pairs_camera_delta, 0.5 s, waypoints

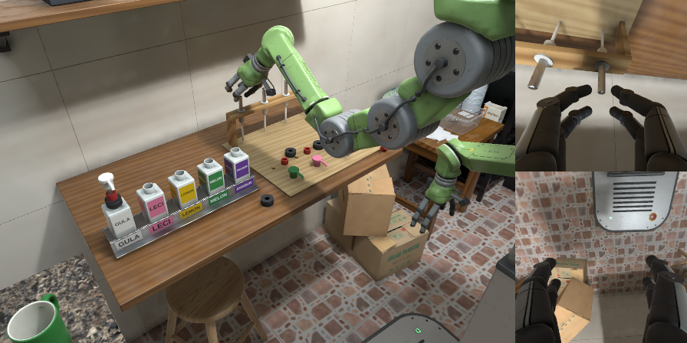R 583 154 1251, 4 81 58, -85 33 -41, 126, tips 18 -74 147, 18 74 147, -18 74 147, -18 -74 147. L -59 -253 1189, -44 33 83, -72 43 -55, 27, tips 18 21 146, 18 -21 146, -18 -21 146, -18 21 147. Base. Camera 1584, -3 -81 -58

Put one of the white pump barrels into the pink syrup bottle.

R: position x=+0 y=+0 z=+0 | L: position x=-3 y=+6 z=+8 rotation rx=+0.1 ry=+0.0 rz=+0.1 grip=-7 thumb thumb_x=+0 thumb_y=-5 thumb_z=+0 index index_x=+0 index_y=+4 index_z=+0 middle middle_x=+0 middle_y=+4 middle_z=+0 ring ring_x=+0 ring_y=-5 ring_z=+0 | base forward=+0 left=+0 turn_left=+0.0
